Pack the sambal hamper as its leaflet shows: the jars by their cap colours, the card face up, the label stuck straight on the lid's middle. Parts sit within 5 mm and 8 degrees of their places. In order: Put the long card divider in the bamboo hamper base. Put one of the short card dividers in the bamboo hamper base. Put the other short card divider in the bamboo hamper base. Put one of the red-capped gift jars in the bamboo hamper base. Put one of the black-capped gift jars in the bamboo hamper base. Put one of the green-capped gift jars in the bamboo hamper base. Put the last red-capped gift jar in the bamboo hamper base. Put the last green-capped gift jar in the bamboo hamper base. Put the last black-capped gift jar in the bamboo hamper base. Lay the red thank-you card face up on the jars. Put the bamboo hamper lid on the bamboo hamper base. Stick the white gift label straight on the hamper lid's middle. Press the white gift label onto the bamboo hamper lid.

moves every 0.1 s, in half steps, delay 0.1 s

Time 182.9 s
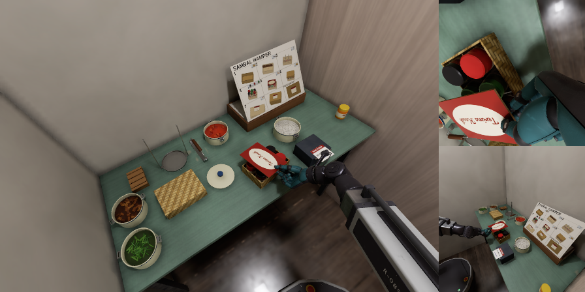C551 R535684364412505548505600498000t515540622i523554621m507553623r492528565l483531557e577646313

R497498508502470494500
R494498508503466492500
R494498508505462494500
R495498509506460492500
R494498511505460491500
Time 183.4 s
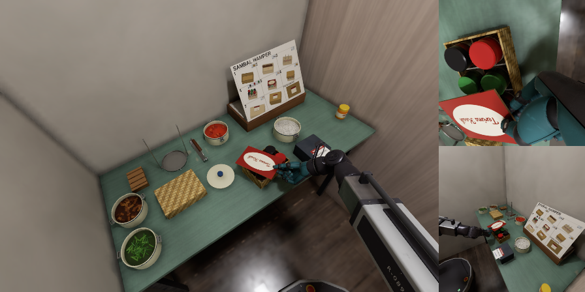C551 R534683364403509523510599504000t515540622i523554621m507553623r492528564l483531557e579645323

R493498509505462491500
R491498508505462494500
R491496508505460494500
R491496511505460491500
R490498510505460491500
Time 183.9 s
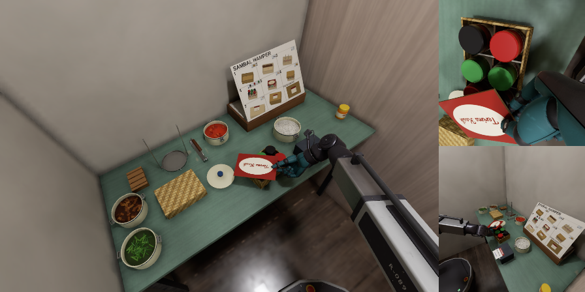C551 R532683366403517485515598513000t515540622i523554621m507553623r492528564l483531557e578642341

R491498508505462494500
R489496507505460494500
R488496508505460491500
R488498508505462491500
R488498508506462492500
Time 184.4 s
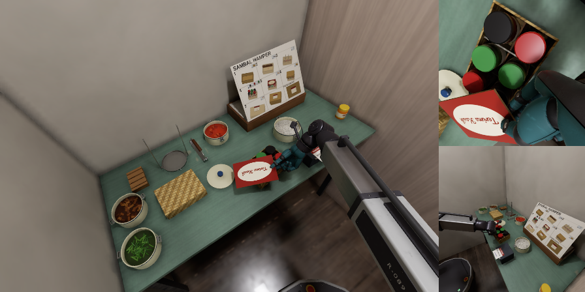C551 R531682366415525454516596523000t515540622i523554621m507553623r492528564l483531557e572639355

R488496508506460492500t500516494
R488496508505460491500
R488498506503462492500
R486498504505462494500
R488498506506462492500
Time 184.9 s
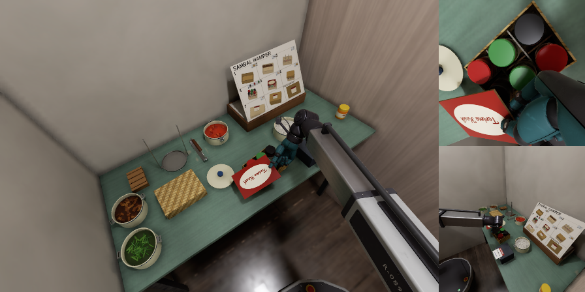C551 R529682367435532431513594531000t515540623i523554621m507553623r492528564l483531557e565637365

R487498507505460491500
R485498506505460491500
R485498506506460492500
R486498504506462492500
R486498504505462491500
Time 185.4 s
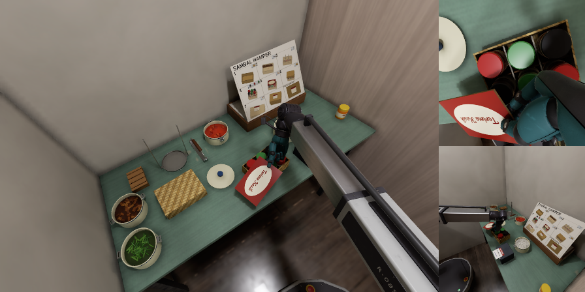C551 R527682368469540414506591540000t515540623i523554621m507553623r492528564l483531557e549633374

R486498502505462491500
R485498503506460492500
R486498502505460494500
R486498502503460492500
R486498502505462491500
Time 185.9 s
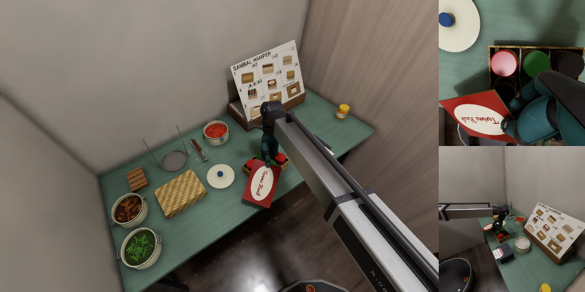C551 R525681368503545411497589545000t515540623i523554621m507553623r492528564l483531557e535631377

R486498502505462491500
R489498501503464492500
R492500501502476494500
hold
R497500500
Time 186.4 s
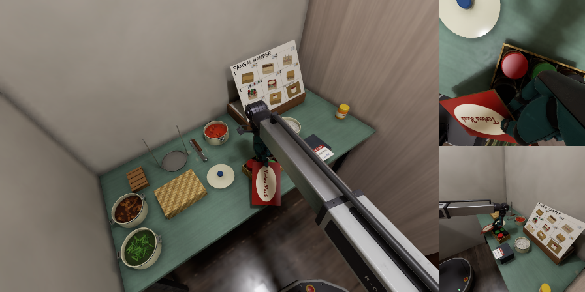C551 R523681369527546416492588546000t515540623i523554621m507553623r492528564l483531557e524630376

hold
hold
R500500500
hold
R501500498
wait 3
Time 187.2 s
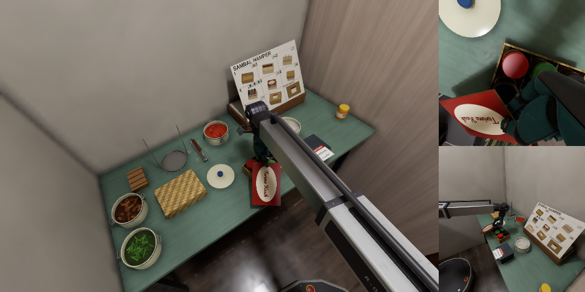C551 R523681369527546416492588546000t515540623i523554621m507553623r492528564l483531557e525630376

R494498501502484497500t499516493
R489498501502468494500
R486498499503460492500
R487498500505460491500
R488498498505460491500
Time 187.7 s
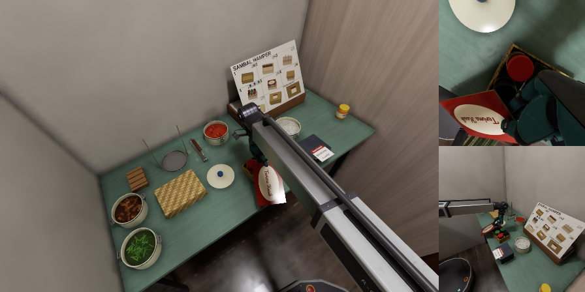C551 R522681369549547427485588545000t515540623i523554621m507553624r492528564l483531557e515630372

R488498498503462490500
R488500498502462491500
R488500498502460491500
R488498498502460491500
R488498498505460491500
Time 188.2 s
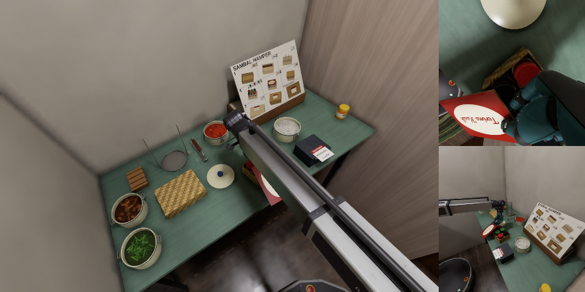C551 R520680370575543450477588540000t514540623i523554621m507553624r492528564l483531557e503631364

R490498497505460491500
R491500495502462491500
R490500497502462491500
R490500497502460491500
R490498497502460491500
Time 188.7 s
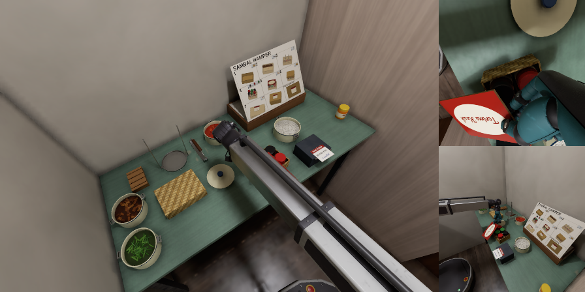C551 R518680370591537480470590533000t514540623i523554621m507553624r492528564l483530557e496632353

R492498497500460490500
R492498497500462490500
R494500498500462490500
R494500498500460490500
R495500496499460489500
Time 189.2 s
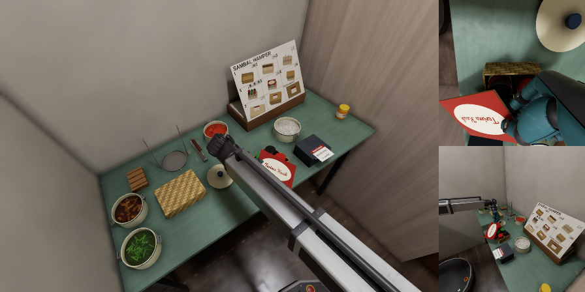C551 R516679370595529514468592522000t514540623i523554621m507553624r492528564l483531557e492635341

R495500496497462490500
R495500496497462490500
R495500496496462489500
R497500498496462486500
R497500498494462488500
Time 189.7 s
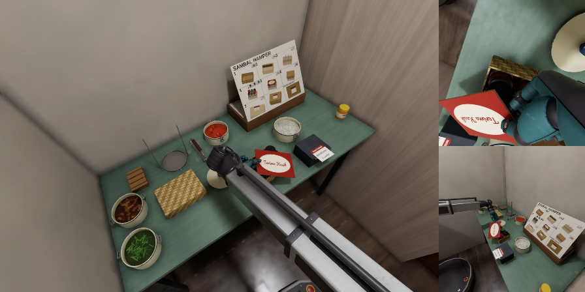C551 R515679370587521545472596509000t514540623i523554621m507553624r492528564l483531557e493637329

R497500498494462488500
R497500498493462487500
R498502499493462487500
R498502499493464487500
R498502499493464487500
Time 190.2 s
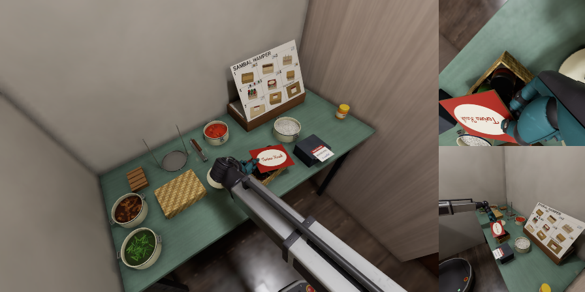C551 R514679371569515570483598495000t514540623i523554621m507553624r492528564l483531557e497639320

R501502498493466487500
R503504500493470489500
R503504500496476492500
R500502500497482495500
R500502500
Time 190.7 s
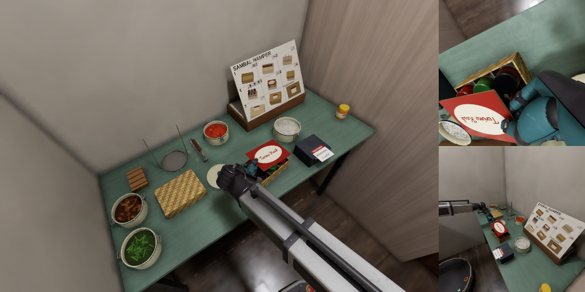C551 R513680371552514584493599488000t514540623i523554621m507553624r492528564l483531557e501640315

R499500502498498499500
hold
hold
R500520500504500498500
R498538499507500495500
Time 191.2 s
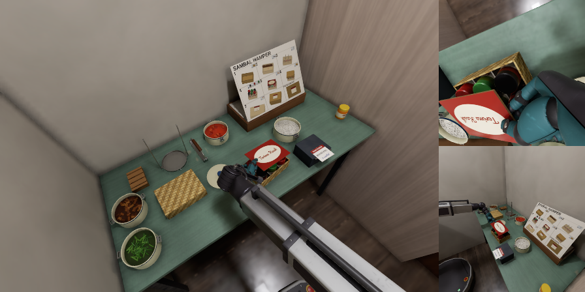C551 R513681371550513585495599488000t514540623i523554621m507553624r492528564l483530557e502641314

R497542500508500493500
R497536500507500495500
R497528500505500497500
R497522500502500497500
R499518502502500497500
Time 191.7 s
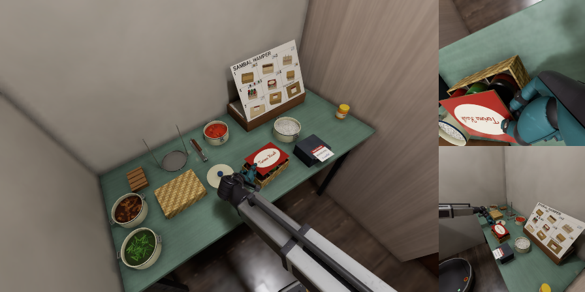C551 R513689371551506586500600493000t514540623i523554621m507553624r492528564l483531557e500651313

R500516500504500495500
hold
hold
R499500502
hold
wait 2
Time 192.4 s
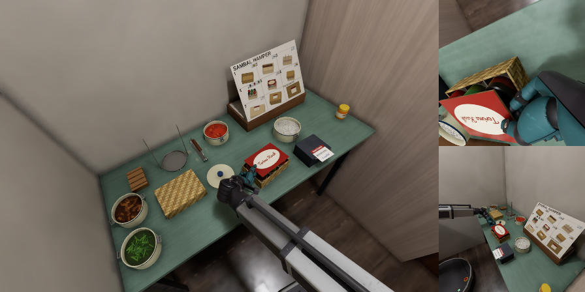C551 R512691370551504586502600495000t514540623i523554621m507553624r492528564l483531557e499654313

R500498500t500508497i500497499m499495498r500500499l500501500
R500496500t500501500i500499500m500501500r500500499l501500500
Rt500499500i500501500r499500500l500500501
R500498503r500500501l500499500
Rt500499499i500501500m500501499r500501500
R499500502i500501500r500500499
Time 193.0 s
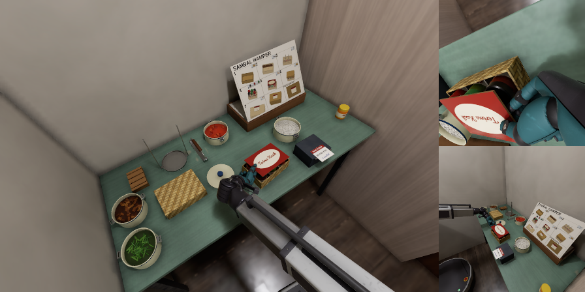C551 R512690371551504586502600495002t515538623i523556621m507554624r492528565l483530557e499653313

R495500496t500496500i500505501m500504500r500500499
R491500493i500504501
R487500490t500497500m500504500r500500503l500500502
R486500492i500499500
R486500492l500500502
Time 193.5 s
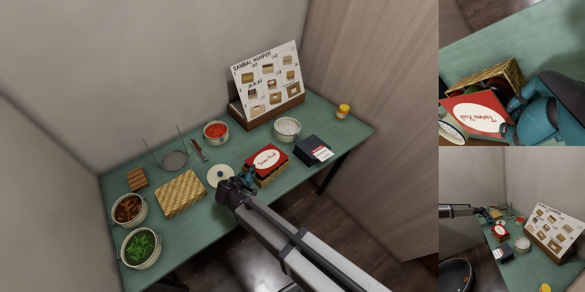C551 R510690369551504586502600495010t515534623i523560622m507559623r492528567l483530557e497653311

R487500490m500501500r500500502l500501504
R487502490
R488502493
R492500497
Rt500501500r500501502l500500502
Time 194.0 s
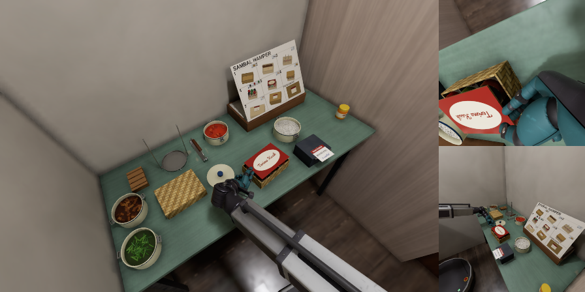C551 R507690366551504586502600495010t515534622i523558622m507560623r492528569l482531561e495653309

Rm499499500r499502505
Rl500502504
Ri500501500r499502506l500501507
Rl500501506
R494488498t500497500i501504501m500503500l500500504
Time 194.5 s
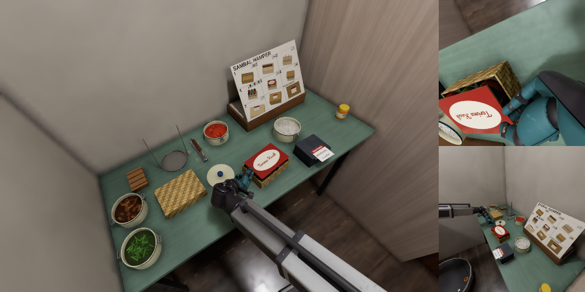C551 R507690366551504586502600495009t515535622i523559622m506560623r491531577l482532568e494653309

R488464493t500494500i501507501m500506500r500500501l500501502
R479452488499506504500t500491500i500510501m500509500l500501502
R472458490496518515500t500489499i500510500m500510499
R464470494495526522500t500489500i500511500m500511500
R458478498496530525500t500489500i500511500m500511500l500500501
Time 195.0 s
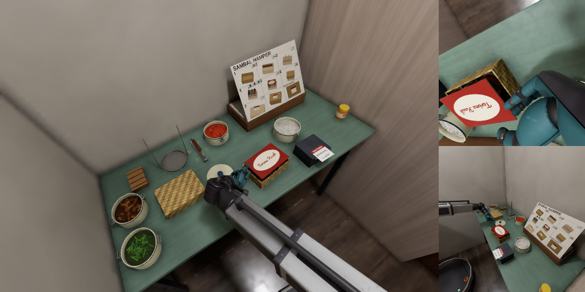C551 R501681364559510580492599493034t515523622i524572623m506572623r491531578l482533570e488643310

R456486498496530525500t500489500i500511500m500511500
R452490500494530526500t500488500i500511500m500511500
R449492500494530526500t500488500i500511499m500511500
R447494499496530525500t500489500i500510499m500510500
R447498499496528525500
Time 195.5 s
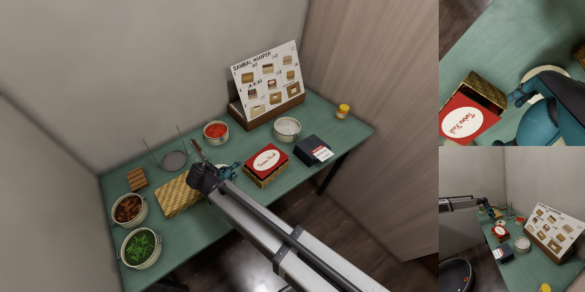C551 R490679363573527563470595494065t515507622i524588623m506588623r491531578l482532570e479636317

R446498501496528525500
R446500501497530526500
R446500501496530528500
R446500501496530528500
R448500502497528526500
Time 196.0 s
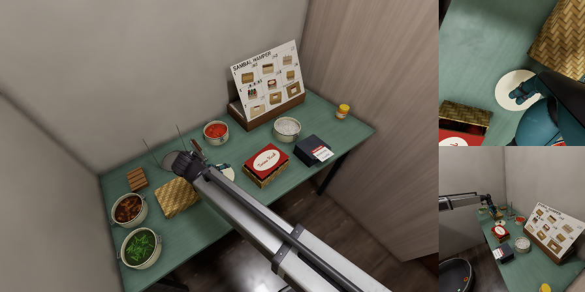C551 R475680361579548539447584504075t515502622i524592622m506592623r491531578l482532570e468629327

R448500502497528526500
R447500499497530526500
R447500499497530526500
R449500500500530526500
R449502500500530526500
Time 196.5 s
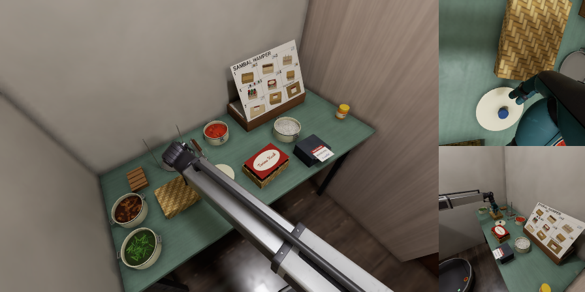C551 R461680361573565518432571519075t515502622i524592622m506592623r491531578l482532570e461625333

R449502500502530527500
R449502500502528527500
R449502500502528527500
R450502499503530525500
R450502499503530525500
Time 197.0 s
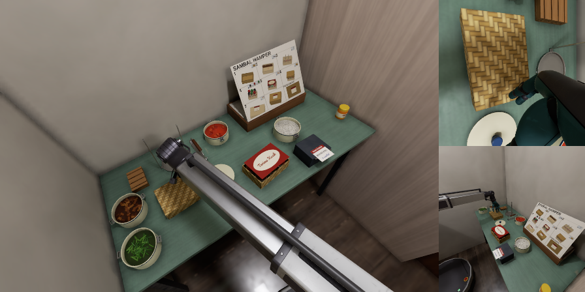C551 R446681360559581501426554540075t515502622i524592622m506592623r491531578l482532570e457623334

R450504499504530527500
R450506499504530527500
R453508498506530525500
R454508500506530525500
R457510499506530525500
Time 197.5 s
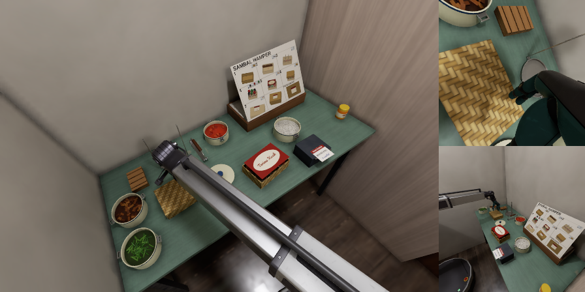C551 R433683359539592492430535562075t515502622i524592622m506592623r491531578l482532570e454625332

R462514500506530525500
R466518501507528523500
R473520502507526521500
R480520502506522518500
R488518503504516514500
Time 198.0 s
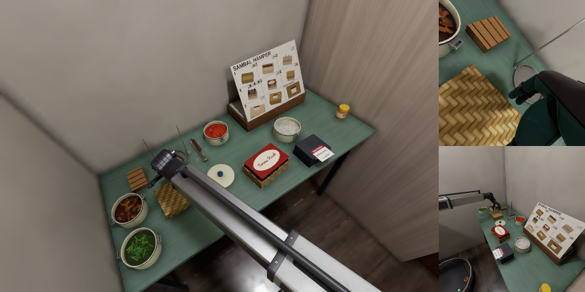C551 R424688360518598490442519580075t515502622i524593622m506592623r491531578l482532570e453631328

R493514502503510510500
hold
hold
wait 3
R500500503500502500500
hold
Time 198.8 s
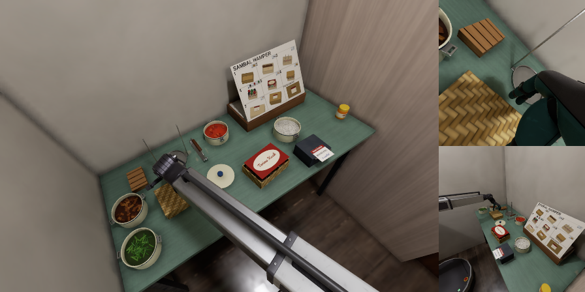C551 R423690360514599491445515582075t515502622i524592622m506592623r491531578l482532570e453633327

hold
R502498501
hold
R500502503
R497518508500498500500
R494532513498496499500
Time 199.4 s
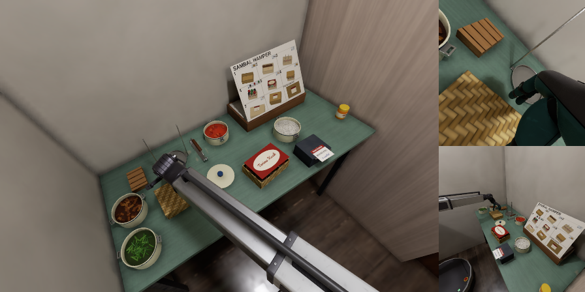C551 R423690360514599491446515583075t515502622i524592622m506592623r491531578l482532570e453633328

R493536515498496499500
R494532513500496500500
R497526508
R499522504
R500522500
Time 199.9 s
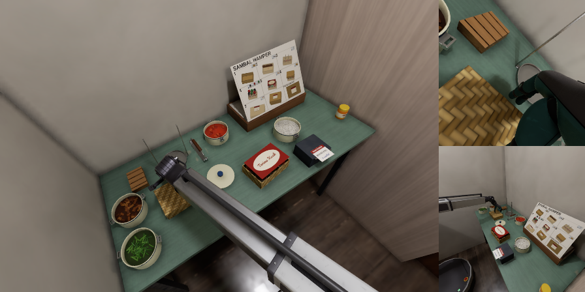C551 R421698363514599491444516581075t515502622i524592622m506592623r491531578l482532570e452640331

R502520497
R512512482
R526508464
R534508453
R536508452t501499500i500499500
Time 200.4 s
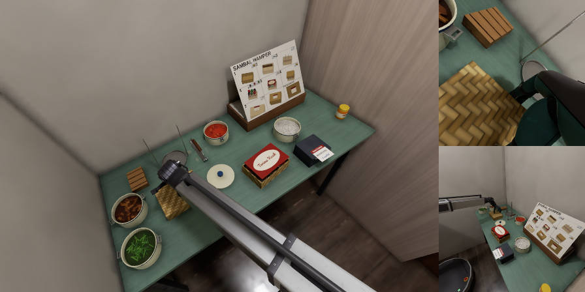C551 R423701359514599491444516581075t514503622i524593622m506593623r491531578l482532570e454642328

R534508451
R535508449t502499500
R535506449
R537506450i500498501
R536506452
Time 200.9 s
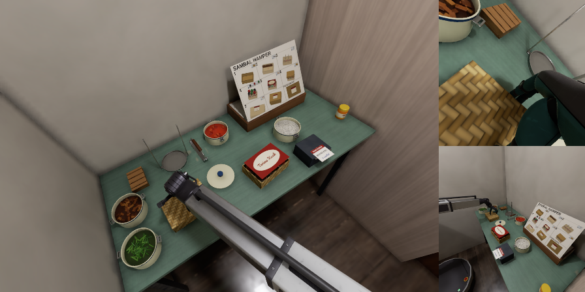C551 R432701347514598490444516581075t514503622i524593622m506593623r491531578l482532570e462642316

R536506452t502498501
R534506451
R535506449
R535506449i499498500
R537506450
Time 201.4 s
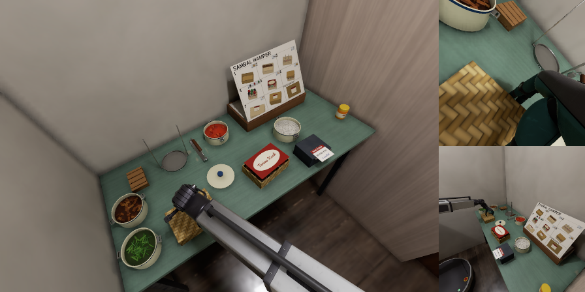C551 R441701333514599491444516581075t515502622i524592622m506593623r491531578l482532570e473642301

R536506452t501499500
R536506452i500499500
R532506454
R528506461
R519506476
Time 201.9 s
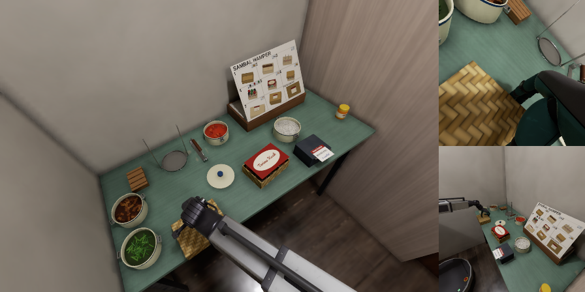C551 R449701320514599490444516581075t515502622i523592622m506593623r491531578l482532570e481641290

Rt501500500i501500500
Ri500499500
Ri500497500
R500504503i500496500
R498490506i500495501
R495474509t500502500i500490502m500498500
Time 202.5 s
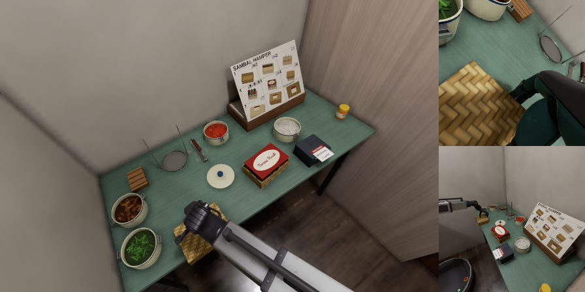C551 R450701319515598490444516581075t515502622i524590622m506593623r491531578l482532570e482641289

R497460508t499505500i500494501m500495500
R499454504t499505500i500499500
R498458503t499505500i500505499m500495500
R496466505t499500500m500499500
R496480505t500506500i500499500m500497500r500500498l501500499
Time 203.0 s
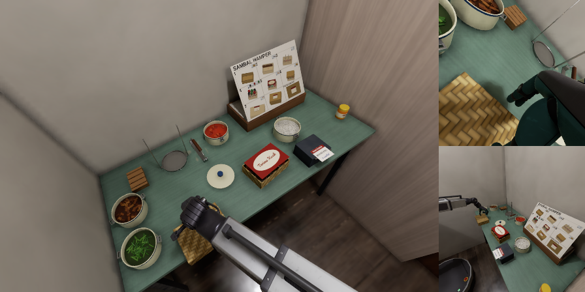C551 R449691320514599491444516581064t515507622i524587623m506587623r491531578l482532570e481632289

Rt501500500i500500499m500499500r500500499l500500501
Rt501502500i500499500m500498500l500500501
Rt500507499i500496500m500496499r500499498l501500499
Rt499500500i500499500m500501500r500500501l500500501
Rt500498500m500502500r500500501
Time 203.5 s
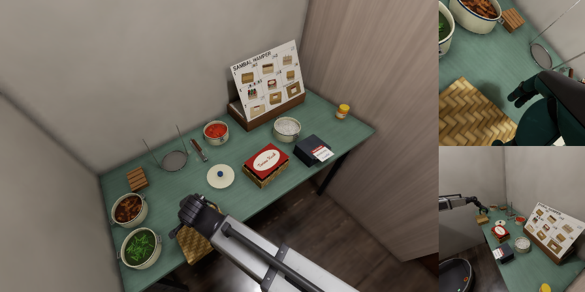C551 R449689320514599491444516581056t515513622i524584623m506584623r491531577l482532569e481631290

Ri500502500 B496498500
B485492500
Rr500500499 B472484499
R508496499500500500500 B463479499
B462479499
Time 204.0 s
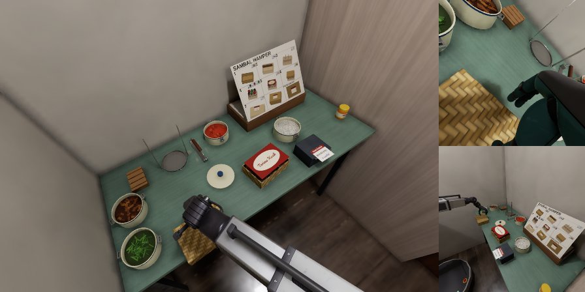C551 R457689318515598491444516581062t515509622i524586623m506586623r491531579l481532571e492631287

B470483499
B484491500
hold
hold
hold
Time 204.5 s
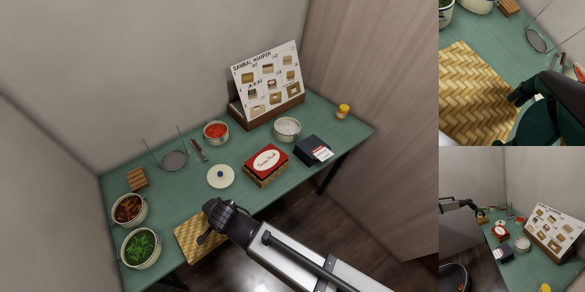C551 R469689315515598491444516581062t515509622i524586623m506586623r491531578l481532571e500632285

hold
hold
hold
hold
R500500497500492497500
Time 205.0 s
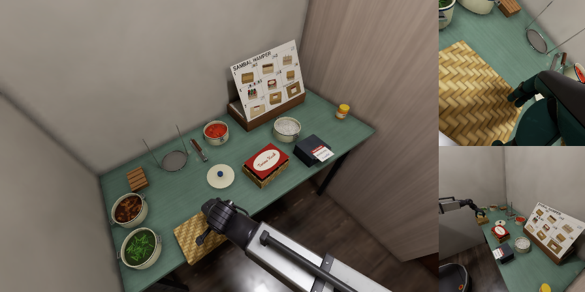C551 R469689315515598491444516581062t515509622i524586623m506586623r491531578l481532571e501631284

R502500491499482492500
R501498486500472487500
R501498483498468486500
R502500481500466484500
R503500480500464484500
